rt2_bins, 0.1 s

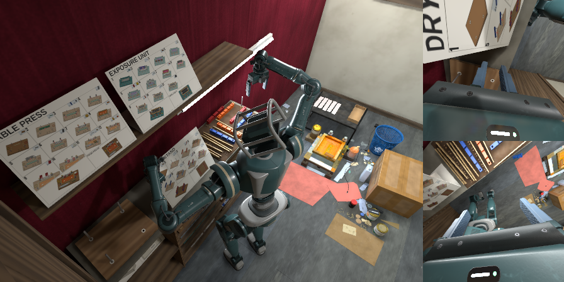R 372 -238 498, 0 0 -100, 0 -100 0, 110. L 290 476 217, 1 1 -100, -94 -34 -1, 28. Base. Camera -529 641 1430, 57 -36 -74, -54 -84 -1

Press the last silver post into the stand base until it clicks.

0 128 128 128 128 128 128 0 134 107 129 129 128 128 190 128 128 128
